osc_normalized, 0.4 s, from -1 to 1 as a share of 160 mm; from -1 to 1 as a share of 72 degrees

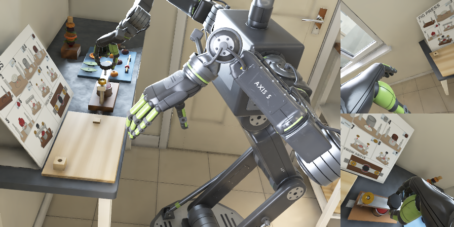R 434 -261 146, 0 0 -100, 83 -55 0, 21, tips 15 22 124, 16 73 125, 7 43 69, -10 40 62, -21 39 55. L 407 358 325, 0 0 -100, -100 0 0, 96, tips 15 12 123, 21 -106 124, 4 -106 125, -13 -107 122, -28 -104 102. Base. Camera 613 987 806, -28 -78 -56, -96 26 13

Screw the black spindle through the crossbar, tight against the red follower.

[-0.002, -0.001, 0.002, -0.006, -0.006, -0.671, 0.86, -0.006, 0.007, -0.005, 0.000, 0.000, 0.000, 0.000, 0.000, -0.020, 0.001, -0.001, -0.015, -0.003, 0.004, -0.013, 0.001, 0.005, -0.002, 0.000, 0.000, 0.000, -1.00, 0.000, 0.000, 0.000, 0.000, 0.000, 0.000, 0.000, 0.000, 0.000, 0.000, 0.000, 0.000, 0.000, 0.000, 0.000, 0.000, 0.000, 0.000]
